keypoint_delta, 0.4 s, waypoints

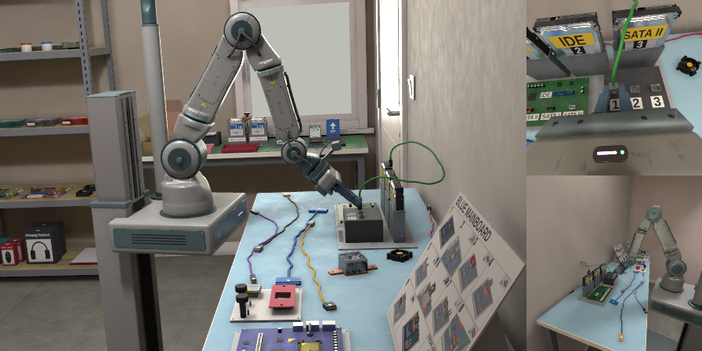R 234 478 1779, 74 67 -6, -8 0 -100, 15. Base. Camera 571, -1 22 98, 100 5 0

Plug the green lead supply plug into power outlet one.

R499501500502498510500498490 B500500500
